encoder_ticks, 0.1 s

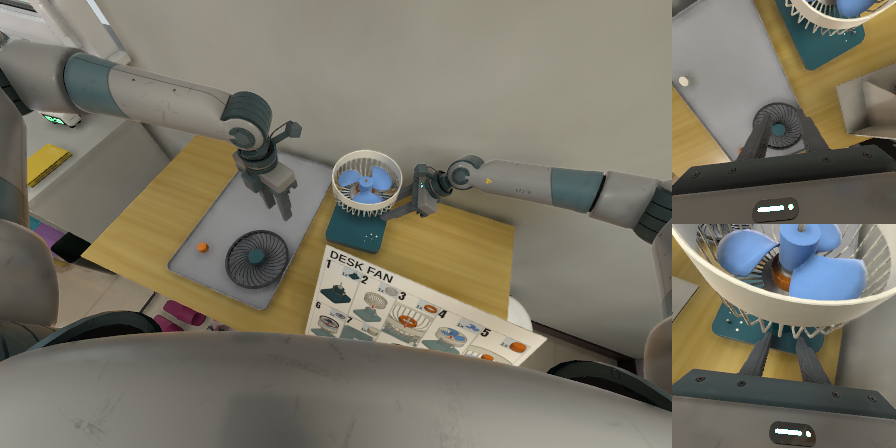R joints 66 43 -99 96 -87 37 139, 573 -105 825, 6 59 -80, 100 -10 0, 46. L joints 91 43 -109 129 79 -75 55, 455 183 964, 0 0 -100, -54 -84 0, 46. Torso joints 801. Base. Head 6 60. Camera 118 6 1509, 49 5 -87, 10 -99 0
2793,2533,926,3144,1054,2464,3632,46,3089,2533,807,3514,2948,1194,2671,46,801,0,0,2048,2114,2734

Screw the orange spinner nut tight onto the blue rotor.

2786,2524,921,3133,1045,2458,3634,46,3060,2651,780,3549,2891,1208,2715,43,799,0,0,2048,2114,2734
